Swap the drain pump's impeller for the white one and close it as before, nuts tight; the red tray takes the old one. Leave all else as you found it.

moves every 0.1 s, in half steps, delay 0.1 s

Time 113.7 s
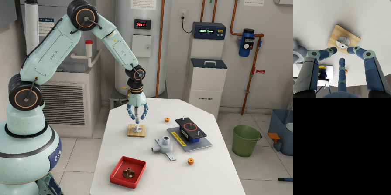C527 R498684548508600502506497600031t500476646i520512647m479512647e443555521

R500526502500560500500
R500528502500546498500
R502528500500526498500
R500528500500510500500
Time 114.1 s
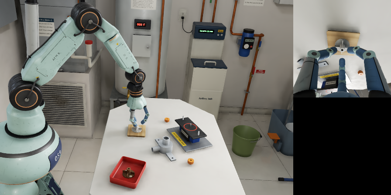C527 R498690549508600499547497588031t500476646i520512647m479512647e446558523

R500516500
R500506500
hold
hold
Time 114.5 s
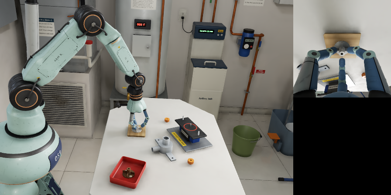C527 R498693549508600498551497586031t500476646i520512647m479512647e448560524

Rt500504500i496497500m504498500
R500502500
R500504500t500504500i496497500m504497500
Rt500504500i495497500m504497500
Rt500504500m504497500
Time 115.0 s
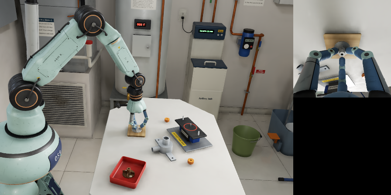C527 R498694549508600498551497586023t500480646i517509647m483510647e448560525

Rt500504500i495498500m505498500
Rt500504500i495497500m505498500
Rt500504500i499500500m505498500
Rt500499500m505497500
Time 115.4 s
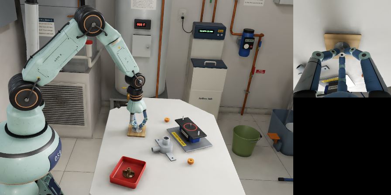C527 R498694549508600498551497586014t500485647i513507647m488507647e448560525

Rt500503499i494497497m503498498
Rt500508496i488493494m508495495
Rt500513494i483490490m513492491
R500500500i483491490m515491491
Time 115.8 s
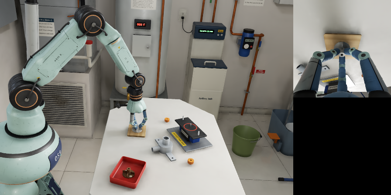C527 R498694549508600498551497586011t500486647i512506647m489506647e448560525

R500488500t500512494
R502476500
R506466499503498496500m514492491
R519460497503496490500
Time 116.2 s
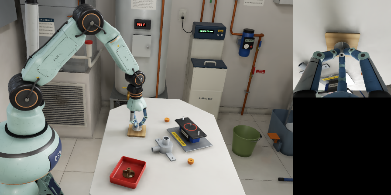C527 R498690549508600499550497586010t500486646i511506647m490506646e447559524

R544460490507492479500
R569466486511486467500
R583468484512484461500
R589466482510484459500
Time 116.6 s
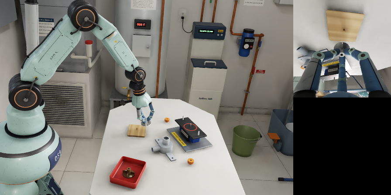C527 R510682546526596506541483589010t500486647i511506647m490506646e443555519

R591466483505484462500
R593468485502484472500
R587474486497486490500m512491492
R576480489493488505500
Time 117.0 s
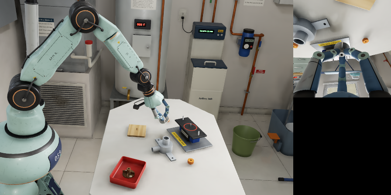C527 R531675543546588514525472593010t500486647i511506647m490506646e445555515

R570484492490488515500
R578484493487486522500
R588484492484484530500i486491491
R582486492485486532500
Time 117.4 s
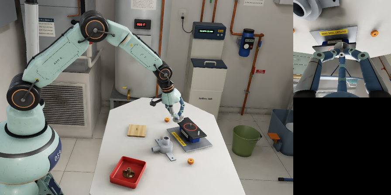C527 R547671541532594510519483597010t500486647i511506647m490506646e454563515

R570486492488490527500
R559486494491490523500
R543500496492492517500
R527518496495496509500
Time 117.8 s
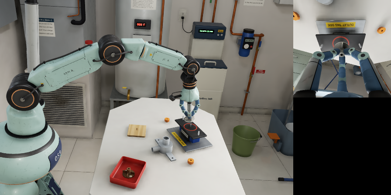C527 R561669539511599503513495599010t500486647i511506647m490506646e469586517

R512516498
R504506499500500500500
hold
hold
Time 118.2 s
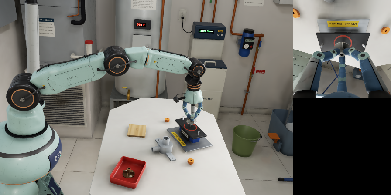C527 R563672538508600502512497599010t500486647i511506647m490506646e474597518

hold
hold
Rt500513493m511490492
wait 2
R497504504
R495508503
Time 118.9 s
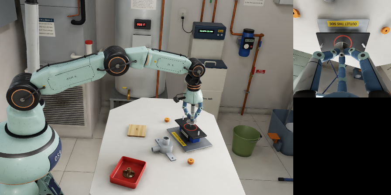C527 R563672538508600502512497599010t500486646i511506647m490506646e474597518

R497508504
R500506502
R500506500
R500506500
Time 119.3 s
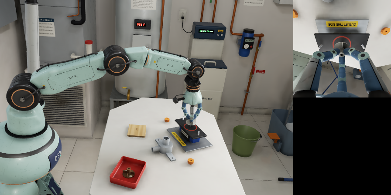C527 R563674539508600502512497599010t500486646i511506647m490506646e474597518

R500508500
R500510500
R500510500i487491492m511490493
R500508500
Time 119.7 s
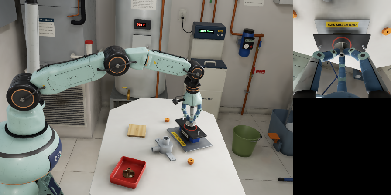C527 R563676539508600502512497599010t500486646i511506647m490506646e474598518

R500508500
hold
hold
R500514500
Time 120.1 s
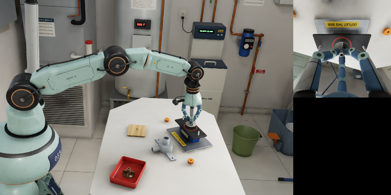C527 R563676539508600502512497599010t500486646i511506647m490506646e474598518

R500522500
R500530500
R500536500t500512494i484492491m514492492
R500538500
